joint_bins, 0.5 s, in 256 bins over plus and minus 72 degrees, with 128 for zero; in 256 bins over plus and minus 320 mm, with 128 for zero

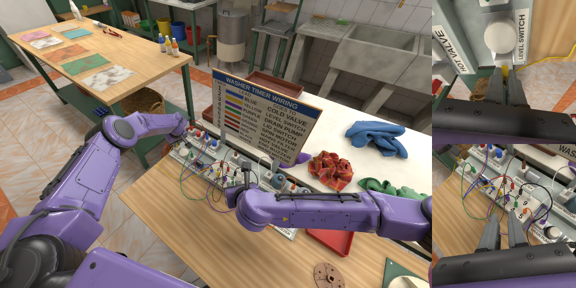R joints 84 23 73 122 7 79 63, 431 63 227, 59 36 -72, 51 -86 0, 18. L joints 87 27 36 46 95 51 -117, 652 417 77, 20 28 -94, -81 59 0, 12. Torso joints 827. Base. Camera 124 23 800, 62 21 -76, 32 -95 0

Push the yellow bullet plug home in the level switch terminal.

128 129 128 128 128 128 128 48 130 128 127 130 127 129 129 65 128 128 128 128
